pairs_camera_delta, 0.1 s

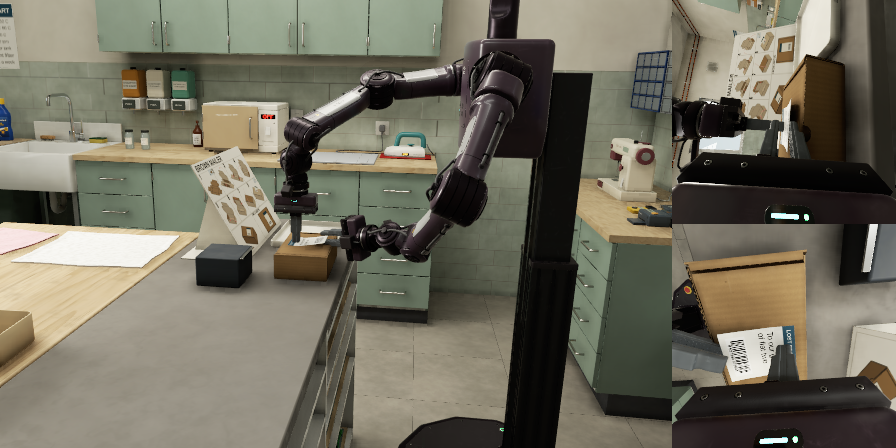R -108 36 1574, -2 97 25, -99 -5 11, 0. L -25 36 1555, -79 0 62, 18 96 23, 14. Base. Camera 517, 2 -97 -26

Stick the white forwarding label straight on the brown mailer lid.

R: position x=+0 y=+1 z=+0 | L: position x=+23 y=+0 z=-7 rotation rx=-0.1 ry=+0.0 rz=+0.0 | base forward=+0 left=+0 turn_left=+0.0
